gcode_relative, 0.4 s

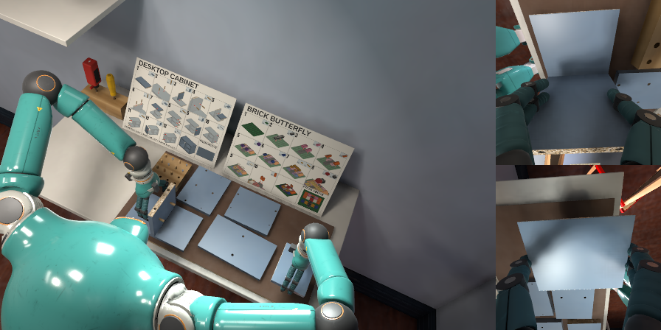R 349 -445 120, 0 -1 -100, -100 0 0, 126, tips 0 -77 144, 12 76 145, -12 76 145. L 345 55 108, 0 -24 -97, 99 -11 3, 88, tips 0 53 145, 12 -51 147, -12 -53 147. Base. Camera -193 -351 1284, 58 14 -80, 41 -90 13

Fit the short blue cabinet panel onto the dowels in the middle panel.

T1 G91 G1 X0.3 Y-0.1 Z3.9 A0.0 B0.0 C0.0 S120.9
T2 G91 G1 X0.0 Y0.0 Z0.0 A0.0 B0.0 C0.0 S87.7
T2 M100 (middle) 0.0 1.2 0.0
